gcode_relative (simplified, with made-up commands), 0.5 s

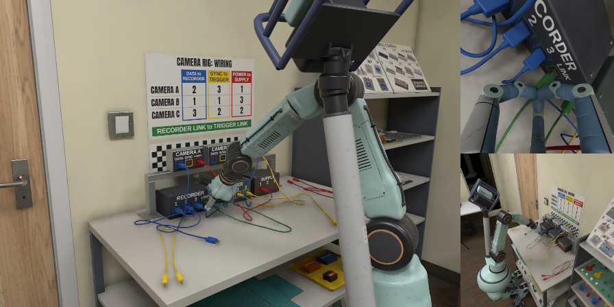R 536 114 880, 61 -3 -79, 32 -91 28, 2, tips 0 -9 133, 7 4 130, -7 6 134. Base. Camera -403 773 1296, 77 -61 -20, -62 -79 0

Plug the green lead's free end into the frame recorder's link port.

G91 G1 X5.2 Y0.1 Z1.3 A0.0 B0.0 C0.0 S0.0
M100 (thumb) 0.0 1.5 -0.9
M100 (index) -2.1 -1.2 -1.8
M100 (middle) 2.4 -0.4 -0.9
